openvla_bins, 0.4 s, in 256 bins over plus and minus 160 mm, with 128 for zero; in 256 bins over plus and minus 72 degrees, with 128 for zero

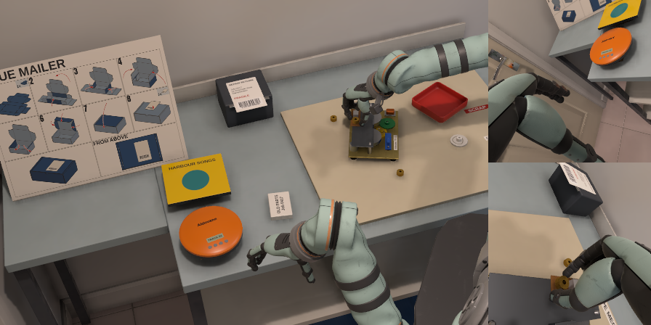R 261 -102 1687, 8 71 70, -72 -44 53, 12, tips 13 23 105, 13 57 106, 6 37 55. L 68 187 1251, 8 70 71, 91 23 -33, 81, tips 13 10 103, 18 -89 104, 3 -89 105. Base. Camera 1222, -8 -70 -71

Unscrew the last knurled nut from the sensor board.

128 127 128 129 135 136 30 128 128 128 128 128 128 128 127 131 128 128 128 128 128 128 255 128 128 128 128 128 128 128 128 128 128 128 128
